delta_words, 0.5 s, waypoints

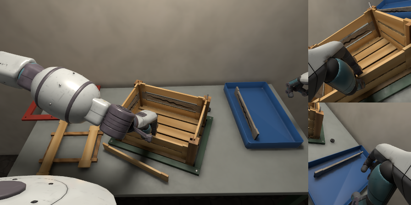R 556 562 546, 0 100 -1, -48 1 88, 38, tips 23 18 143, 22 98 145, 9 54 93. L -38 657 463, 8 100 0, -42 3 -91, 2, tips 21 -46 153, 29 -69 155, 6 -68 154. Base. Camera 764, -2 71 71, 100 3 0

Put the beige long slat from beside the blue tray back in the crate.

R right 0 open 63t498470510i506528510m497565562 L down 1 tipaway 0 close 2t503474490i500519492m501508496 B500500500
